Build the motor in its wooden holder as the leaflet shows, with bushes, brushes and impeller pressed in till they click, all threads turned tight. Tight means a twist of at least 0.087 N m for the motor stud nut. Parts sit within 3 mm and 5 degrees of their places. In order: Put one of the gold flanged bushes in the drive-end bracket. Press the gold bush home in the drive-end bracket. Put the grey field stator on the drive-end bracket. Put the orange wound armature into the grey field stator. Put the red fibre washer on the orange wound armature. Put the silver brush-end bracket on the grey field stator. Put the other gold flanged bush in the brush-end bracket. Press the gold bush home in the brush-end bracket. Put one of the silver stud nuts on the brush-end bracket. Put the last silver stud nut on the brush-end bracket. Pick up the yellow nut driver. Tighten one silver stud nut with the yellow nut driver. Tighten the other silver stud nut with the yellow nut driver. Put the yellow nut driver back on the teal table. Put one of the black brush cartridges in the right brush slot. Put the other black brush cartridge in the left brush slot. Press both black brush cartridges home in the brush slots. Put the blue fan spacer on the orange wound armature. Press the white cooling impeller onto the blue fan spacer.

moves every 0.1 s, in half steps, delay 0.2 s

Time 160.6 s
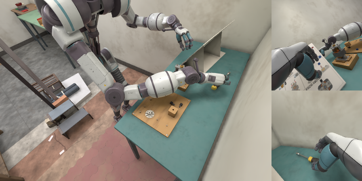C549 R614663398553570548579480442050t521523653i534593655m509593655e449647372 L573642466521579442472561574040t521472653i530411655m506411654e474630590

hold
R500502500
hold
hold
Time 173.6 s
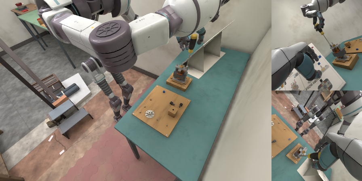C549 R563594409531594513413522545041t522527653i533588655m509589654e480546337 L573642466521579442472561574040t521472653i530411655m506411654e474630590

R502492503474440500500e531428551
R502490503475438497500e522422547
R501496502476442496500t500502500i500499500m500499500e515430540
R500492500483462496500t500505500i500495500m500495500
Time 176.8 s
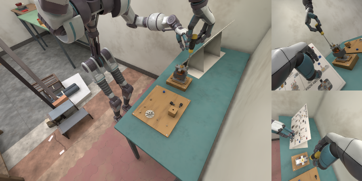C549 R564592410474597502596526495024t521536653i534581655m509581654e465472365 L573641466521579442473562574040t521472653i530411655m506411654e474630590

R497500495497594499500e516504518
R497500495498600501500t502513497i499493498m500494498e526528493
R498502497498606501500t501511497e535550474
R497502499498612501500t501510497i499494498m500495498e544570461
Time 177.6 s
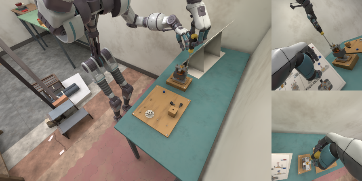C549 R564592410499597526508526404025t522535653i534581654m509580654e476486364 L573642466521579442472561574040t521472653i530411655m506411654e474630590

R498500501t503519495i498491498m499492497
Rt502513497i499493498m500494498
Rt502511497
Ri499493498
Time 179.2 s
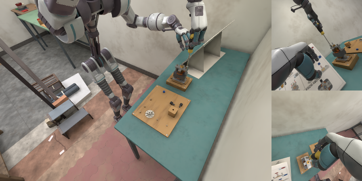C549 R563592410500597526499526403037t521530653i534587654m509587654e476486363 L573642466521579442472562574040t521472653i530411655m506411654e474630590

R503500501500444500500t500499500
R504500500502406499500e473516444
R503502501502386499500e468524433
R503500501502382499500e466530429
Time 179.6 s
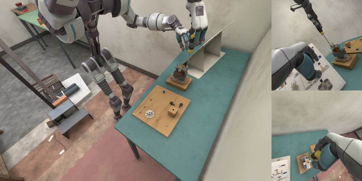C549 R563592411494597525523525406040t521528653i534588654m509588654e474488358 L574642466521579442472562574040t521472653i530411655m506411654e474630590

R502500503502384499500
R502500503503388498500e471548429
R502500503503394498500
R501500502503400498500
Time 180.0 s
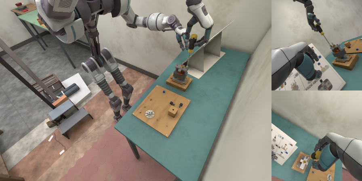C549 R562592410476596510588526460040t521528653i534588654m509588654e468496344 L573642466521579442472562574040t521472653i530411655m506411654e474630590

R500504500502404499500e489568448
R501500502502404499500
R500498504503404501500
R499502503503406501500e512580474
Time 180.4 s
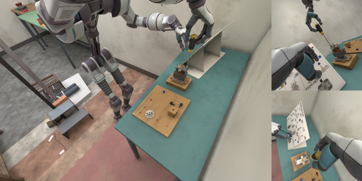C549 R563592410475597494595526517040t521528653i534588654m509588654e466508334 L573642466521579442472561574040t521472653i530411655m506411654e474630590

R500502500503406501500
R498502501503404501500e523570495
R498500504501402502500
R498498504501398502500e538558519
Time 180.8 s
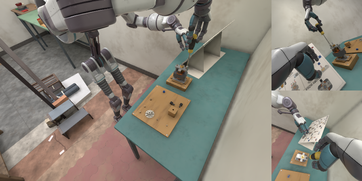C549 R563592410483597480564526572040t521528653i534588654m509588654e469524330 L573642466521579442472561574040t521472653i530411655m506411654e474630590

R498502504501392502500
R497500502501388502500e545542536
R496502500499386503500
R497500499498384501500e548518548
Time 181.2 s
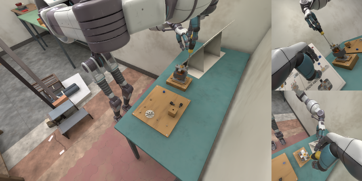C549 R563592410502597475499525597040t521528653i534588654m509588654e476535335 L573642466521579442472561574040t521472653i530411655m506411654e474630590

R497502499498382501500
R497498499498382501500e542502549
R497498499497382502500
R499498498496382500500e530488541
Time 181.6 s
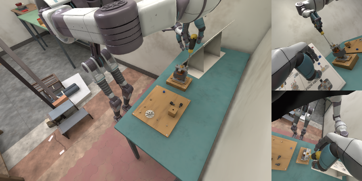C549 R563592410522597486423526558040t521528653i534588654m509588654e484539343 L573642466521579442472561574040t521472653i530411655m506411654e474630590

R499502498497382502500e521488530
R501500497498400501500t500502500i499498500m500498500
R499500498498442501500t500504500i499495500m500495500
Rt500504500
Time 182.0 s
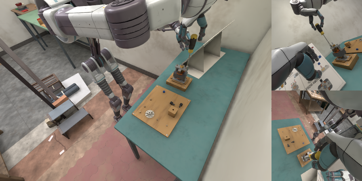C549 R563592410526597503404526492040t521528653i534588654m509588654e488538348 L573642466521579442472561574040t521472653i530411655m506411654e474630590

Rt500504500i500496500m500495500
Rt500503500i500496500m500495500
R501500502497500499500t500503500i500496500
Ri500499500m500499500
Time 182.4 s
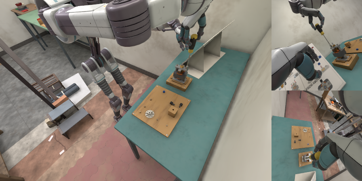C549 R563592410525597507406526477030t522532653i533583654m509583654e488537348 L573642466521579442472561574040t521472653i530411655m506411654e474630590

R500500500t501518496i499493498m500494497
Rt503530490i498488496m499488494
Rt503529490i498487496m499486494
R500500500500518500500t502527491i499486496m499484494e498484501
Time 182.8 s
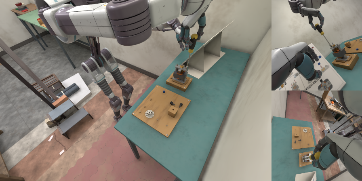C549 R563592410525597506406526477026t522535653i533581654m509582654e489537349 L573642466521579442472562574040t521472653i530411655m506411654e474630590

R501500502500560500500t502525492i499486496e493480497
R502500503499598498500t502524492
R502500503501616497500t502522493i498489497m500485495e483504475
R502502503501618497500t501520494i498490497m500486495e475502466
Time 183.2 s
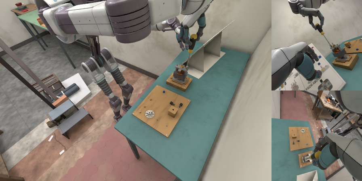C549 R563592410525597499403525502025t522536653i534580654m508582655e488535348 L573641466521579442472562574040t521472653i530411655m506411654e474630590

R503500501502618499500t501519494m500487495
R503500501502618499500t501518495i498491498e463494455
R504502500501618497500m500488496e456482452
R504500500499618498500i499492498
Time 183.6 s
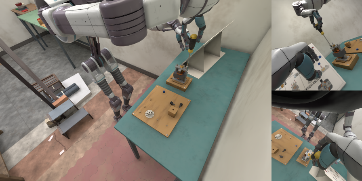C549 R563592410516597480435526572025t522536653i534580654m509582654e483535342 L573642466521579442472562574040t521472653i530411655m506411654e474630590

R504500500501616497500t501518495m500489496e450464456
R503500498501612497500t501517495i499493498
R502500496501608497500e452440471
R502502496501604497500t501516496
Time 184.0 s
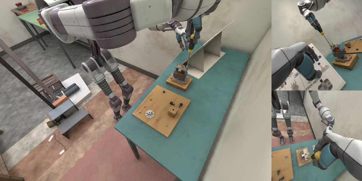C549 R563592410497596474508527596025t522535653i534580654m509582654e474528334 L573642466521579442472562574040t521472653i530411655m506411654e474630590

R502500496499600498500t501517496m500490497e465424496
R502500499500596500500e473418510
R501500497500594500500
R501500497499594498500e485410533
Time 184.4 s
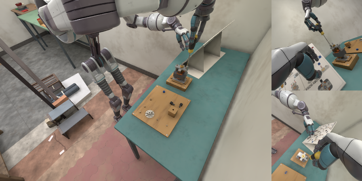C549 R563592410481596482570526567026t522534653i534579654m509582654e467513333 L573641466521579442472562574040t521472653i530411655m506411654e474630590

R498500497497594499500
R498500497498596501500t501516496i498494499e498410558
R498504497498598501500t501515496i498494498
R499500498498602501500t501514496m500491497e510424574
